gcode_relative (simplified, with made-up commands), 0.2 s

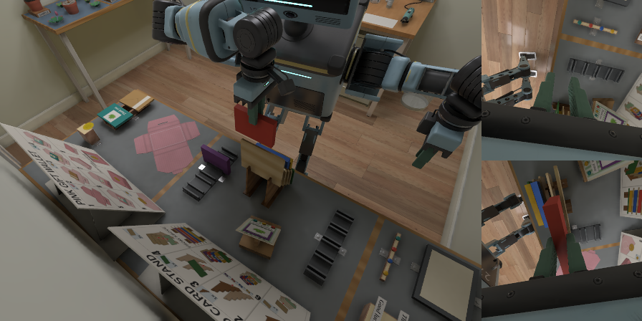R 451 21 342, 0 0 -100, 99 -16 0, 16. L 380 409 301, 0 0 -100, 99 -16 0, 22. Base. Camera 890 211 785, -54 -29 -79, -44 90 -3

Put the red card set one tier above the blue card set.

T1 G91 G1 X-15.0 Y25.6 Z-30.2 A-0.1 B0.0 C0.2 S12.7
